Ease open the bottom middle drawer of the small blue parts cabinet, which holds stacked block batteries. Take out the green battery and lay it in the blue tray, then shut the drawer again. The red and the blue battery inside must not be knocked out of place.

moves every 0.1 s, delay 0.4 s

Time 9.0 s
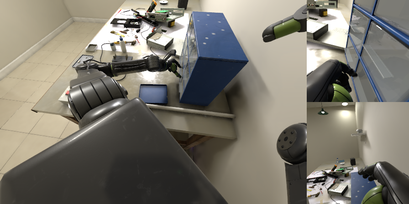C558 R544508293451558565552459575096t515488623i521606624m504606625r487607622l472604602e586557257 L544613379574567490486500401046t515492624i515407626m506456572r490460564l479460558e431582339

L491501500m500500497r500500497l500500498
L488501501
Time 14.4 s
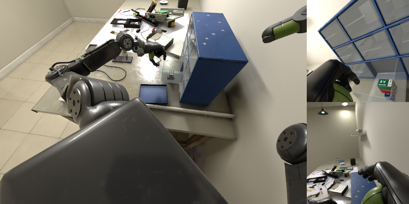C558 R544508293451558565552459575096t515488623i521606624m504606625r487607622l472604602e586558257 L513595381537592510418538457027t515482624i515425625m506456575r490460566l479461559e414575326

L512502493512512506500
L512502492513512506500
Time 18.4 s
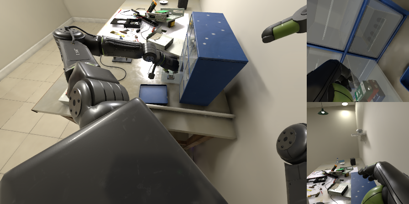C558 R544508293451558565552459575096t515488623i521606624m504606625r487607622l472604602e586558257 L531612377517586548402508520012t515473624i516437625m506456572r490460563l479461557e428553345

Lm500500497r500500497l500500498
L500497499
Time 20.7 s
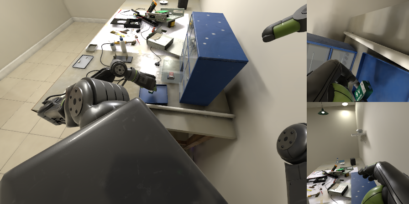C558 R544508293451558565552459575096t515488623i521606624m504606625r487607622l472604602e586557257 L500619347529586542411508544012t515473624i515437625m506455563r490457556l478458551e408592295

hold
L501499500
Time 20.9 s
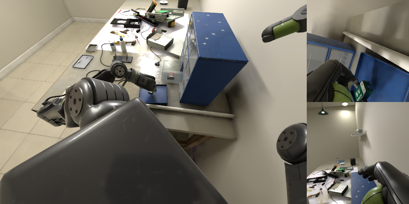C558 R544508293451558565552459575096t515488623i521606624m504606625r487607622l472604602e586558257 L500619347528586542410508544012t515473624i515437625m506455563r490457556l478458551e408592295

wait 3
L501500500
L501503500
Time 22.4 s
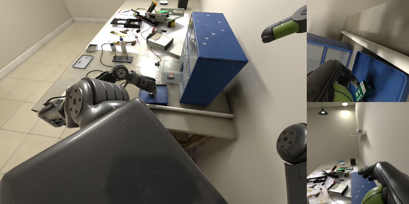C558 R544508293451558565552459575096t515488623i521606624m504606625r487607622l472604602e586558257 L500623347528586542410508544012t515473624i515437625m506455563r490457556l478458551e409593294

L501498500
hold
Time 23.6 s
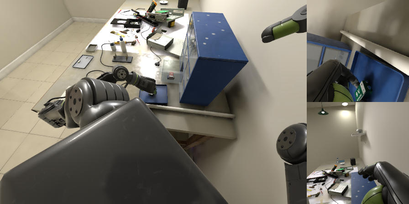C558 R544508293451558565552459575096t515488623i521606624m504606625r487607622l472604602e586558257 L500623347528586542410508544014t514474624i515435626m506455563r490457556l478458551e409593294

L500475502499500500500m500501507r500501504l500501503
L499474513497499500500m500500505l500500502
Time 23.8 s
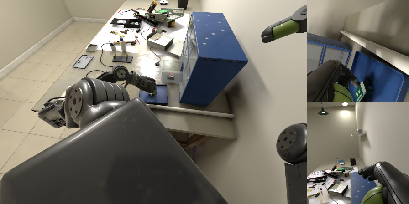C558 R544508293451558565552459575096t515488623i521606624m504606625r487607622l472604602e586558257 L500623347528586542410508544017t514476624i515433625m506455563r490457556l478458551e409593295

L497477525495497499500r500500502l501500502
L494487540491494497500t500501500
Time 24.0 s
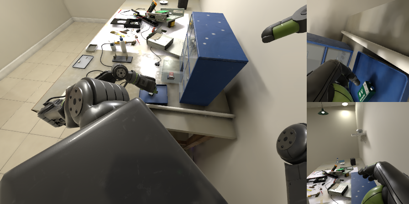C558 R544508293451558565552459575096t515488623i521606624m504606625r487607622l472604602e586558257 L500619347528586542410508544045t515494625i515412626m506456569r490460559l479461554e408592296

L493495550489493496500m500500501r500500502
L492498554488493496500r500500502l500500502
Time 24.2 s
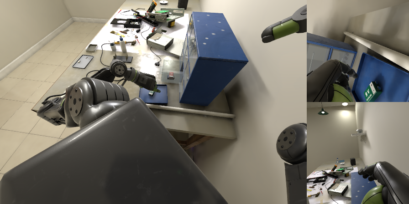C558 R544508293451558565552459575096t515488623i521606624m504606625r487607622l472604602e586558257 L500614348529587541410509544058t515503624i515403626m506457572r490460561l478461555e409590300

L493499553488493496500r500500502
L495500548490493497500r500500502l500500502
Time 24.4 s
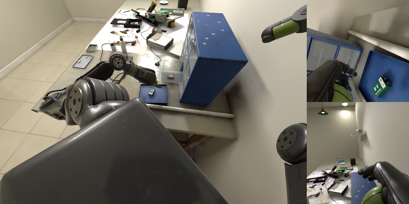C558 R544508293451558565552459575096t515488623i521606624m504606625r487607622l472604602e586558257 L499610354529588538409512541061t515505624i515402625m506456574r490460562l479461557e410589305

L498501539492494497500e510489526
L507504523495496498500
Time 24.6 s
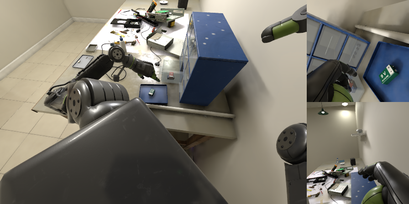C558 R544508293451558565552459575096t515488623i521606624m504606625r487607622l472604602e586558257 L497610366530590531408519534061t515505624i515402625m506456574r490460564l479461557e412588312

L515508508498498500500
L517506499500499500500
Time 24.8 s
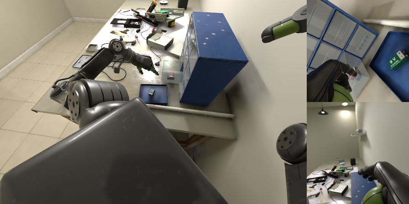C558 R544508293451558565552459575096t515488623i521606624m504606625r487607622l472604602e586558257 L496610376532592524407525528061t515505624i515402625m506456574r490460565l479461559e415587319

L514503497
L515501497
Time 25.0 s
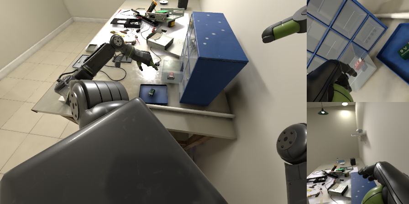C558 R544508293451558565552459575096t515488623i521606624m504606625r487607622l472604602e586557257 L496610384533592520407528523061t515505624i515402625m506456574r490460566l479461560e417584323

L518501496
L523501495i500499500
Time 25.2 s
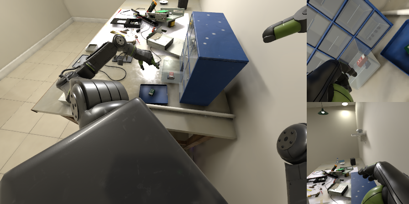C558 R544508292451558565552459575096t515488623i521606624m504606625r487607622l472604602e586557257 L499612385532593519406528521061t515505624i515402625m506456574r490460566l479461560e418584325

L528501495
L530502495e508490515
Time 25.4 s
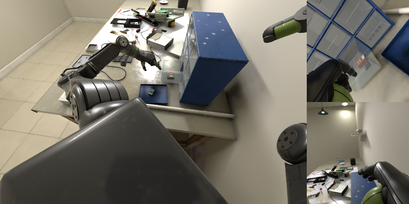C558 R544508293451558565552459575096t515488623i521606624m504606625r487607622l472604602e586557257 L502613385533592520406528521061t515505624i515402626m506456574r490460566l479461560e419584326

L529502494
L528502494i500499500
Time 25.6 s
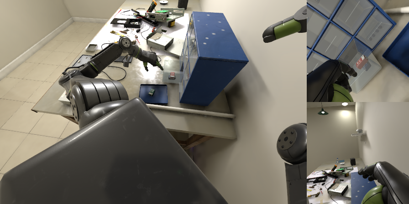C558 R544508293451558565552459575096t515488623i521606624m504606625r487607622l472604602e586557257 L508613384533592520406528521061t515505624i515403626m506456574r490460566l479461560e420583328

L528502495
L526502495
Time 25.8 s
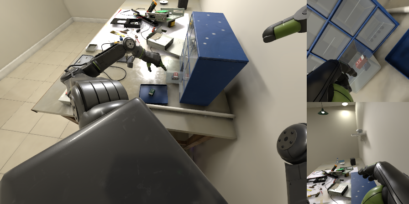C558 R544508293451558565552459575096t515488623i521606624m504606625r487607622l472604602e586557257 L514614383533592520406528521061t515505624i515402626m506456574r490460566l479461560e422581331

L523501496i501502500
L516501497
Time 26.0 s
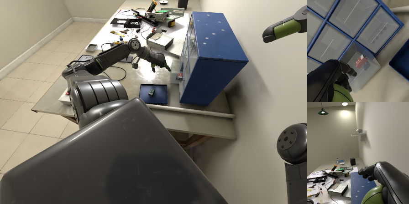C558 R544508293451558565552459575096t515488623i521606624m504606625r487607622l472604602e586557257 L519614382533592520407529521061t515505624i514401625m506456574r490460566l479461560e424579335

L510501498i502503500e506496506
L507501498e504497504
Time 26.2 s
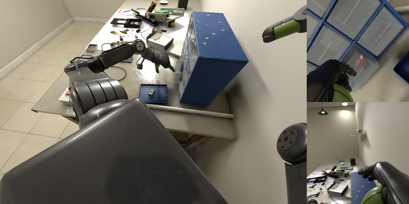C558 R544508293451558565552459575096t515488623i521606624m504606625r487607622l472604602e586557257 L525614382533592520407529521062t515505624i514399625m506456574r490460566l479461560e426577338

L507501498e505499504
L506501498
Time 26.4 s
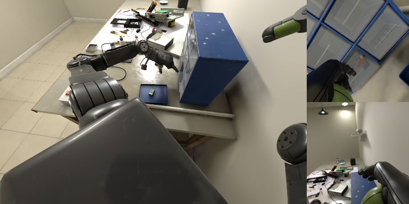C558 R544508293451558565552459575096t515488623i521606624m504606625r487607622l472604602e586557257 L529614381533592520407529521062t515505624i514400625m506456574r490460566l479461560e428576340

L505501498i502503501
L503501498
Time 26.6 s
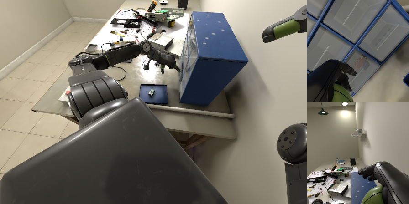C558 R544508293451558565552459575096t515488623i521606624m504606625r487607622l472604602e586558257 L531614381533592520407529521062t515505624i515400625m506456574r490460566l479461560e429575341

Li501501501
hold
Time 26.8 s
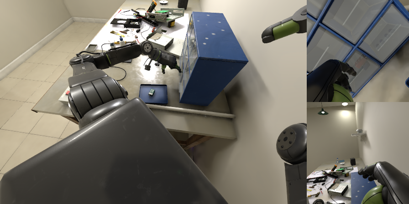C558 R544508293451558565552459575096t515488623i521606624m504606625r487607622l472604602e586558257 L533614381533592520407529521062t515505624i515400624m506456574r490460566l479461560e430575342

hold
L499498499t500504500i501495500
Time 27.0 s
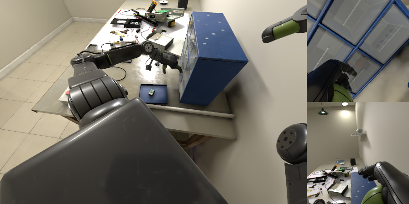C558 R544508293451558565552459575096t515488623i521606624m504606625r487607622l472604602e586558257 L534614381534592520407529521061t515505624i515403625m506456574r490460566l479461560e431575342

L495493499i502494499
L485489501i501493499
L475486502
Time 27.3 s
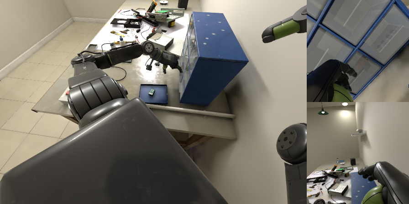C558 R544508293451558565552459575096t515488623i521606624m504606625r487607622l472604602e586558257 L534614380534592520407530521060t515505624i515404626m506456574r490460566l479461560e431575342

L466480500i499499500
L461474498
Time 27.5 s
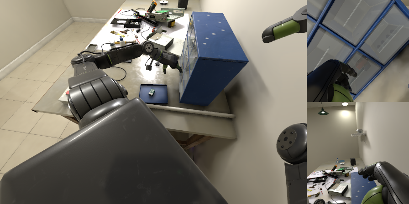C558 R544508293451558565552459575096t515488623i521606624m504606625r487607622l472604602e586558257 L533613380533592520407529521064t515508624i516402626m506456574r490460566l479461560e430574342

L462472496
L467474494
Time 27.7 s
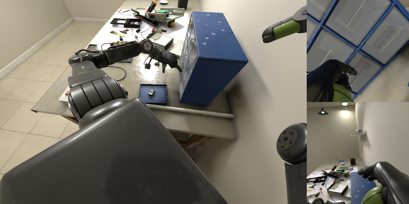C558 R544508293451558565552459575096t515488623i521606624m504606625r487607622l472604602e586558257 L529611381533592520407529521067t515509624i516397625m506456574r490460566l479461560e426573339

L477480495
L486486497
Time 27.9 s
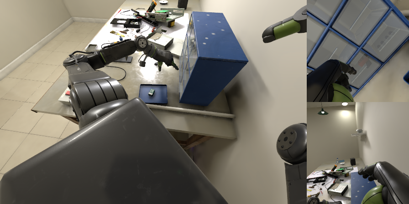C558 R544508293451558565552459575096t515488623i521606624m504606625r487607622l472604602e586558257 L519605381533592520407529521068t515509624i516397625m506456574r490460566l479461560e422576335

L494492498
L498497498
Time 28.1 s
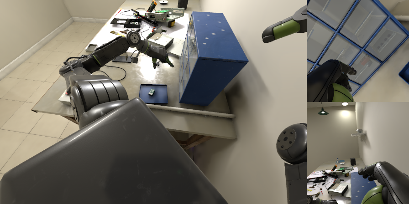C558 R544508293451558565552459575096t515488623i521606624m504606625r487607622l472604602e586558257 L512599379533592520407529521067t515509624i516397625m506456574r490460566l479461560e420579330

hold
hold
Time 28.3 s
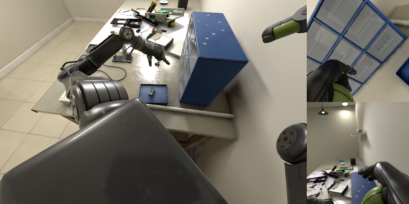C558 R544508293451558565552459575096t515488623i521606624m504606625r487607622l472604602e586558257 L509597379533592520407529521067t515509624i516397625m506456574r490460566l479461560e419580329

hold
hold
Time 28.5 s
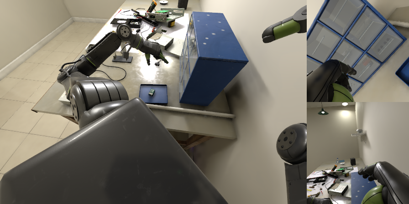C558 R544508293451558565552459575096t515488623i521606624m504606625r487607622l472604602e586558257 L508596379533592520407529521067t515509624i516397625m506456574r490460566l479461560e419580329

hold
hold
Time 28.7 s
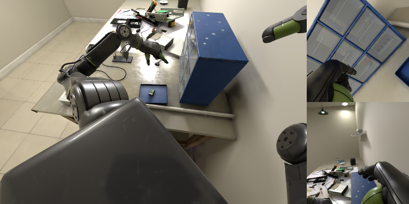C558 R544508293451558565552459575096t515488623i521606624m504606625r487607622l472604602e586558257 L508596379533592520407529521067t515509624i516397625m506456574r490460566l479461560e419580328

hold
hold
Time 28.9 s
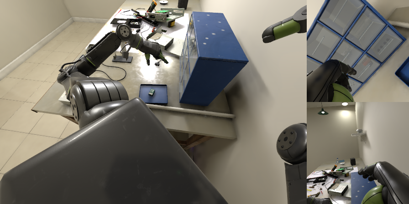C558 R544508293451558565552459575096t515488623i521606624m504606625r487607622l472604602e586558257 L508596379533592520407529521067t515509624i516397625m506456574r490460566l479461560e419580329

hold
hold
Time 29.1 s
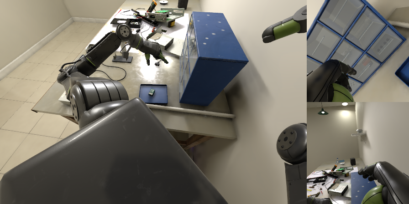C558 R544508293451558565552459575096t515488623i521606624m504606625r487607622l472604602e586558257 L508596379533592520407529521067t515509624i516397625m506456574r490460566l479461560e419580329

hold
hold
